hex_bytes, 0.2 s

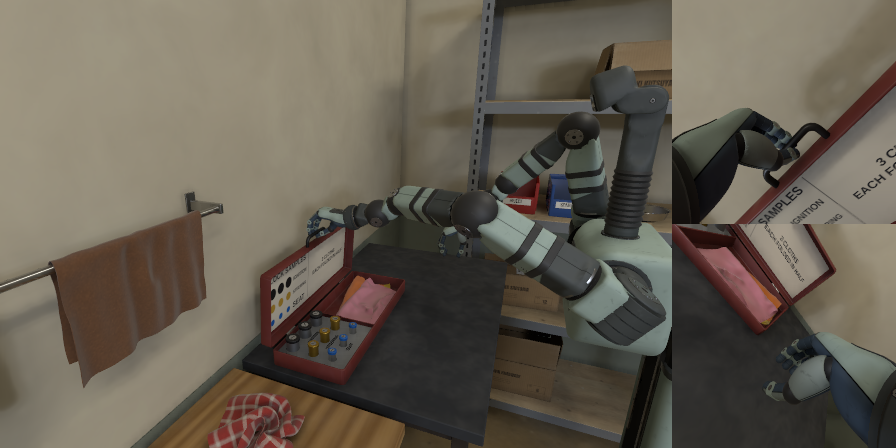R 357 474 1160, 0 100 0, -91 0 41, 30, tips 13 18 104, 18 61 105, 3 61 105, -10 61 102. L -60 358 1045, -56 79 25, 71 62 -33, 0, tips 13 -32 104, 18 -44 105, 3 -45 105, -10 -47 102. Base. Camera 616, -1 30 95, 100 2 0

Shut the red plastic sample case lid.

800800800800800800A088008008008008008008008008008008008007FD93471E80A803803FFF800800800800800800800800800800800800800800800
